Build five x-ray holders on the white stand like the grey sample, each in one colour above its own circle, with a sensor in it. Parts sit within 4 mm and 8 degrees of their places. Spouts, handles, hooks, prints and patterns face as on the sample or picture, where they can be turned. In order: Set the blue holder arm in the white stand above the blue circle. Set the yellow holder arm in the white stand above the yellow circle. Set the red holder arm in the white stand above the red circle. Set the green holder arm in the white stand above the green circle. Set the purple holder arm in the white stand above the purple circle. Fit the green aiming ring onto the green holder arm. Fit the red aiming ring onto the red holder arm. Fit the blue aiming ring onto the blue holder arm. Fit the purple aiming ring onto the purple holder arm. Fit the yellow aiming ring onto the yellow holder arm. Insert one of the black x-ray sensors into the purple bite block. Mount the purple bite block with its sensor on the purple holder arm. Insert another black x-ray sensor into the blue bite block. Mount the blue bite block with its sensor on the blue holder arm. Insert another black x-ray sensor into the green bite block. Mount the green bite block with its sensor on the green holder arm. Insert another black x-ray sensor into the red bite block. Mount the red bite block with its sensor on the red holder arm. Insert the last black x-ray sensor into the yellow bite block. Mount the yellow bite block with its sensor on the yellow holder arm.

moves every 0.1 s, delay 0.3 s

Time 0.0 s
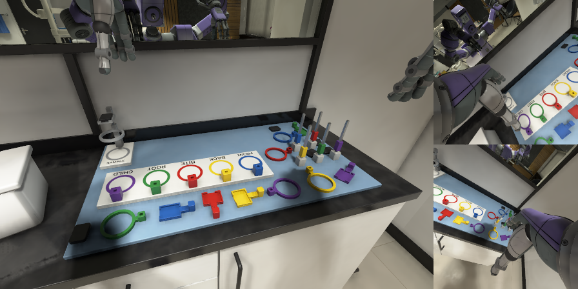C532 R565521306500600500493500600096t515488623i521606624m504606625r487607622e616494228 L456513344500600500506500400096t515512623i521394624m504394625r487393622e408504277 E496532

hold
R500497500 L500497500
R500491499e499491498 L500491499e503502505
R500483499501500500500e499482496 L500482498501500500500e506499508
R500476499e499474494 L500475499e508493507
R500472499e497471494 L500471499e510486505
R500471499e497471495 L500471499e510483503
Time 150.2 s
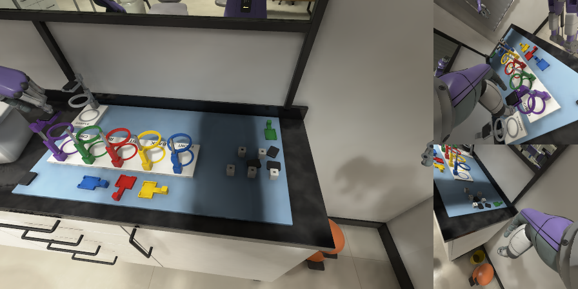C549 R599572301500600500455500589017t515525625i515569626m506544574r490540566e622516208 L385577350500595531400499503026t515482624i515426625m507457574r490460566e382529272 E506549

L494498490497465498500r500500499
L493501490497466498500
L493503491497465497500
L493505491498465497500
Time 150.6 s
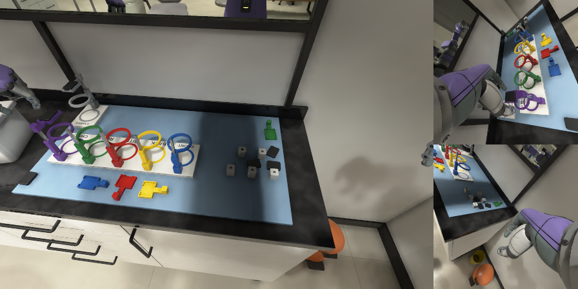C549 R599572301500600500455500589017t515525625i515569626m506544574r490540566e622516208 L382573344487597522412499452027t515483625i515424626m506457574r490460567e375528253 E506549

L494506492498466497500e497503479
L493507492498466496500e498503482
L493508492499466496500e498502486
L492507492500465496500e499500488
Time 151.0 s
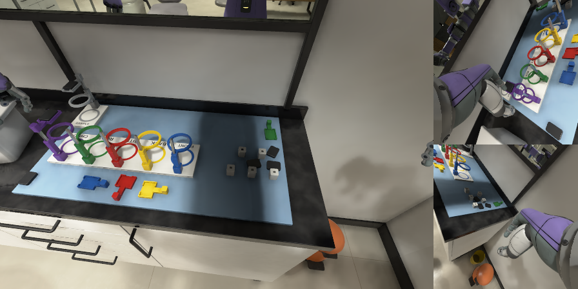C549 R599571301500600500455500589017t515525625i515569626m506544574r490540566e622516208 L378574340482598511446499416027t515483625i515424626m506457574r490460566e373527242 E506549

L493511492499466496500e499502492
R500502500500500500500 L492514492499466496500e500501496
L492512492500465497500
L492513491501465497500
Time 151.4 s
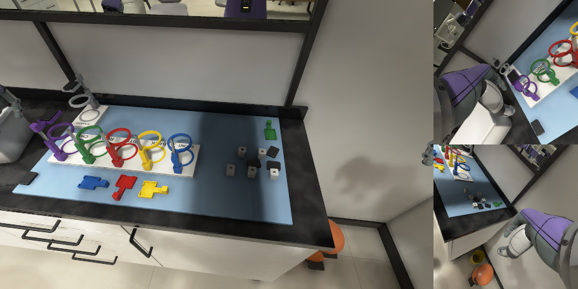C549 R599572301500600499455500589017t515525625i515569626m506544574r490540566e622516208 L376579336485599501491499400027t515483625i515424626m506457574r490460566e373529238 E506549

L493514492501466497500
L492516492501466497500
L492518492502465497500
L492520491502465497500
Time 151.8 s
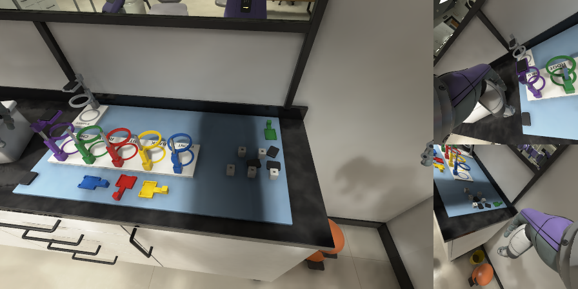C549 R599572301500600500455500589017t515525625i515569626m506544574r490540566e622516208 L373584333491599496539500408027t515483625i515424626m506457574r490460566e373529238 E506549

L493521491503465497500
L492524491503465498500
L492527491503466499500
L493531491503468499500
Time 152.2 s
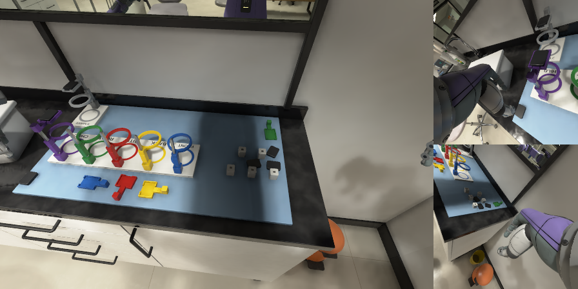C549 R599572301500600500455500589017t515525625i515569626m506544574r490540566e622516208 L370591330496600495574499432027t515483625i515424626m506457574r490460566e373529241 E506549

L495532493503474499500
L496528495502483499500
L498518498501491500500
L499509499
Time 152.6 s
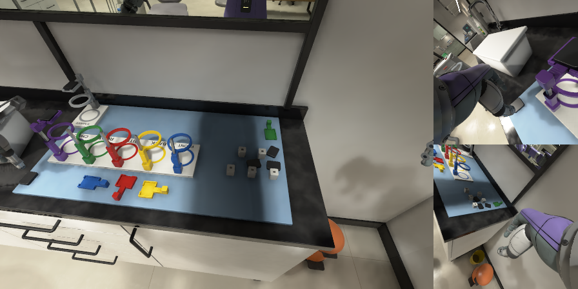C549 R599572301500600500455500589017t515525625i515569626m506544574r490540566e622516208 L367604326500600499597499477027t515483625i515424626m506457574r490460566e374531250 E506549

hold
hold
hold
L502508499t500498500i500502500
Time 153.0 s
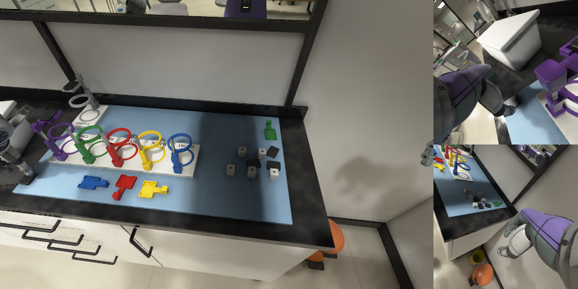C549 R599572301500600500455500589017t515525625i515569626m506544574r490540566e622516208 L366609325500600500599500484027t515483625i515424626m506457574r490460566e375532253 E506549

L503516498499499501500t500494499i500506499m500500498r500500498
L502519499t500495500i500505500m499500500r500500501
L501515500500500501500t500495500i500505500m500500501r500500501
L500509500t500497500i500504500m500500501
Lt500496500i500505500
Lt500496500i500505500
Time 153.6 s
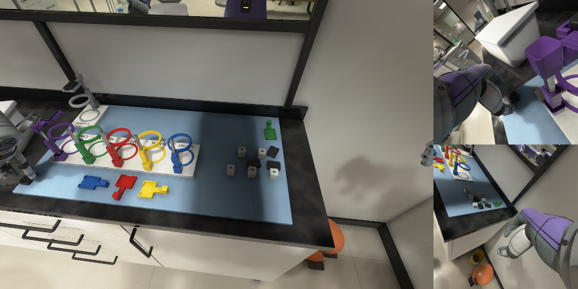C549 R599572301500600500455500589017t515525625i515569626m506544574r490540566e622516208 L367615325499600499599500485020t515478624i515429625m506457574r490460566e376533256 E506549

Lt500496500i500505500
Lt500499500i500501500
Lt501494499i501505499m500500498r500500498
Lm500500497r500500497
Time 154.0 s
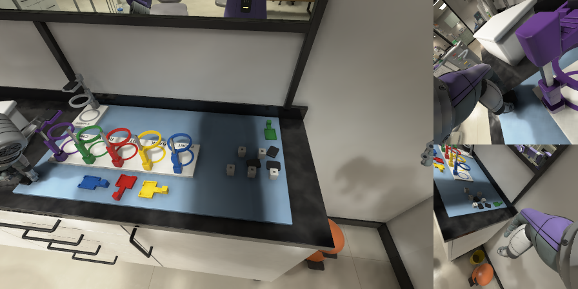C549 R599572301500600500455500589017t515525625i515569626m506544574r490540566e622516208 L367616325499600500599501485016t515476625i515433626m506457574r490460566e376533256 E506549

Lt501492498i501507498m500500497
L500500500m500500497r500500497
L500494500m500500497r500500497
L501485500500502500500m500500497
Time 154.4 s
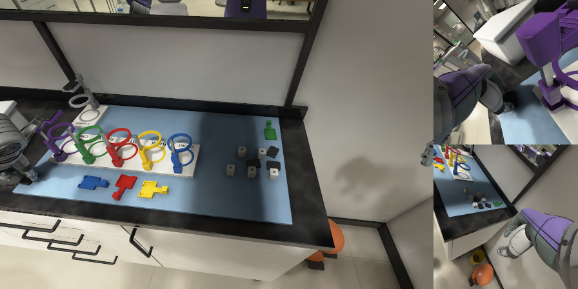C549 R599572301500600500455500589017t515525625i515569626m506544574r490540566e622516208 L367616325499600500599501485015t515475625i516434625m506457572r490460564e376533256 E506549

L510474500499510501500i500506499m500500497r500499498
L519469498498519503500
L528473498497527504500
L532483498497531505500
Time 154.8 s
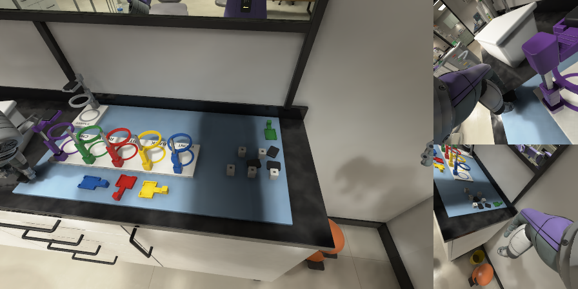C549 R599572301500600500455500589017t515525625i515569626m506544574r490540566e622516208 L368611325499600499598501480014t515475624i515434625m506457568r490460561e375532253 E506549

L534490498498533505500
L535494497498534505500
Re500501500 L535496497499534505500e498501485
L534498497500533506500
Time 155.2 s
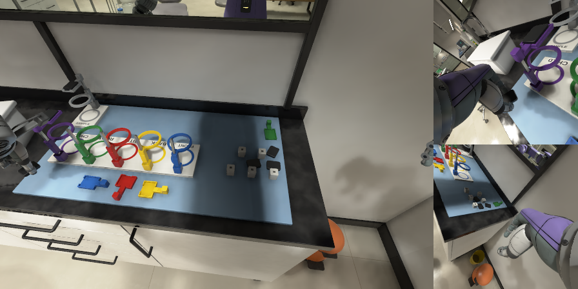C549 R599572301500600500455500589017t515525625i515569626m506544574r490540566e622516208 L380602324491600498581506442014t515474624i515434626m506457567r490459560e373530246 E506549

L533499497501533506500
L534502496501534505500
L533504496501533505500
L533508496502533505500
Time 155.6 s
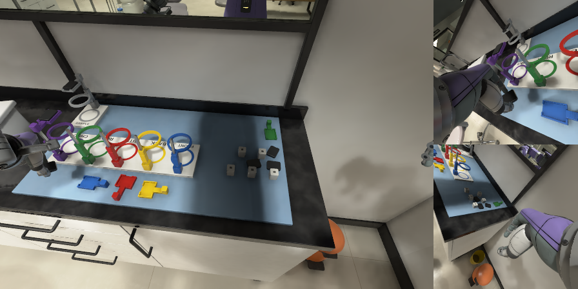C549 R599572301500600500455500589017t515525625i515569626m506544574r490540566e622516208 L394601323482598504544511411014t515474624i515434626m506457567r490459560e373529240 E506549

L531514497503531504500
L526520497503527503500
L517522497502518502500
L507519498
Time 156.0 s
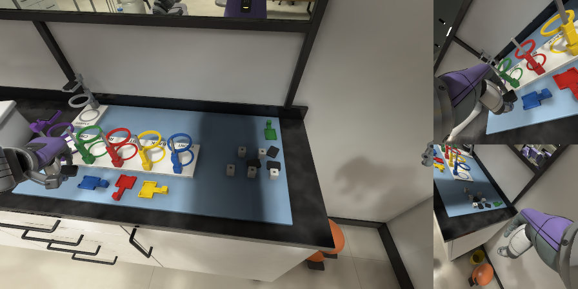C549 R599572301500600500455500589017t515525625i515569626m506544574r490540566e622516208 L407604322479597515499516401014t515474624i515434626m506457567r490459560e373529238 E506549

L502511500
L500504500500500499500t500494499i501507498m500499499r500499499
hold
hold
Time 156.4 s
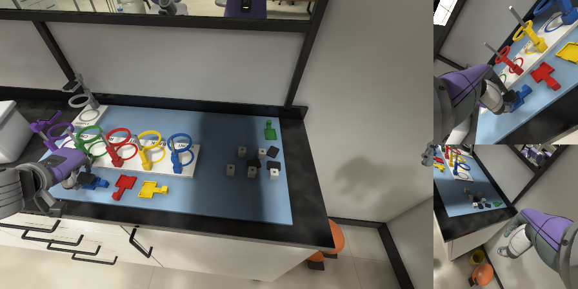C549 R599572301500600500455500589017t515525625i515569626m506544574r490540566e622516208 L412611321480596521483517403014t515474624i515434626m506457567r490459560e373530241 E506549

L498501500
L497502501
L497504500
L499505500
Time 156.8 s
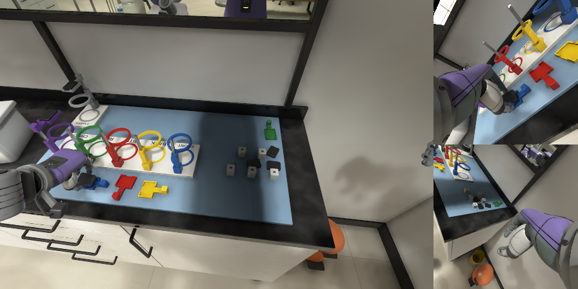C549 R599572301500600500455500589017t515525625i515569626m506544574r490540566e622516208 L412611321481596521483517403015t515475624i515434625m507456566r490458559e373530240 E506549

L501504499
L502501498
L502500498
hold
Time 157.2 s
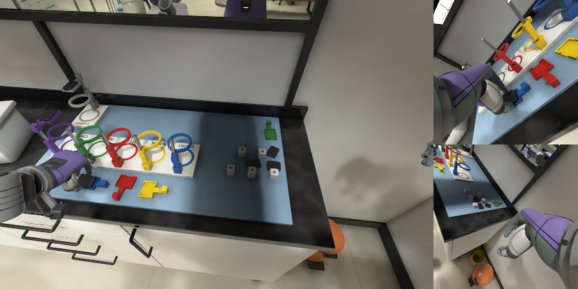C549 R599572301500600500455500589017t515525625i515569626m506544574r490540566e622516208 L411613321481596521483517403015t515475624i515434625m507456566r490458559e373530241 E506549

hold
hold
hold
L500500502493498501500t500492499i501507499
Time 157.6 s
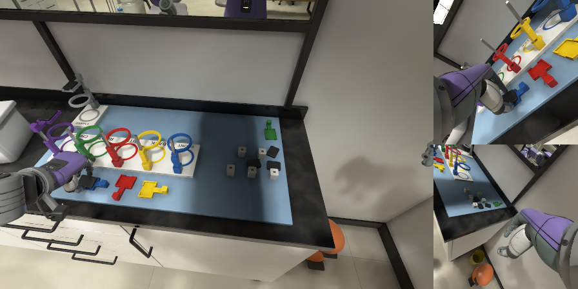C549 R599572301500600500455500589017t515525625i515569626m506544574r490540566e622516208 L412613321481596521483517403015t515475624i515434625m507456566r490458559e373530241 E506549

L500501503487497502500m500500499r500500499
L502501503487498502500i501508498
L503501502491500501500r500500499
L503501501495500500500t501492498
Lt501494499i501506499
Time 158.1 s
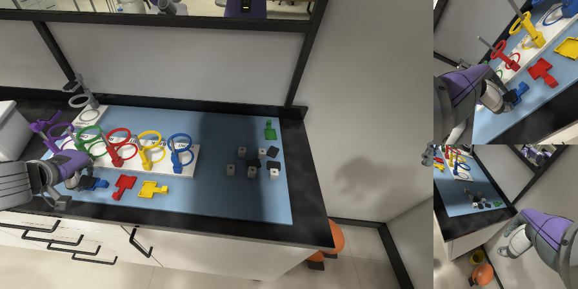C549 R599572301500600500455500589017t515525625i515569626m506544574r490540566e622516208 L412613321479597509485506401015t515475625i515434626m507456565r490458558e373530243 E506549

L501501499t500498500i500502500
Lt500501500i500499500
Li500499500
Lt501502500i500499500
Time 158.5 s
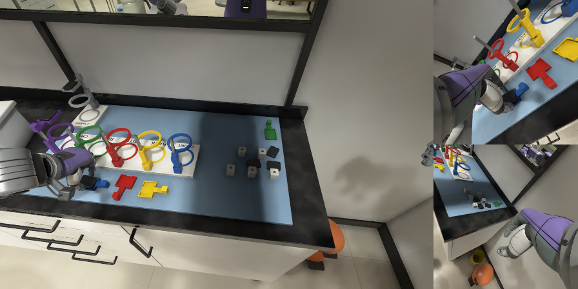C549 R599572301500600500455500589017t515525625i515569626m506544574r490540566e622516208 L412613321478598503485500401015t514475625i515434626m507456565r490458558e373531246 E506549

Lt501503500i500498500
Lt501506500i500494500m500500502r500500502
Lt500504500m500499503r500501505
Lt500502500m500500506r500501505
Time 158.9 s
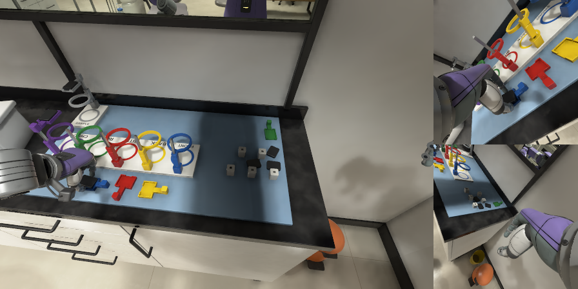C549 R599572301500600500455500589017t515525625i515569626m506544574r490540566e622516208 L413614321478598503485500401018t514477625i515432626m507456565r490458558e373531246 E506549

Lm500500506r500501505
Lt501499500m500501505
Lm500501503r500501503
L500499500
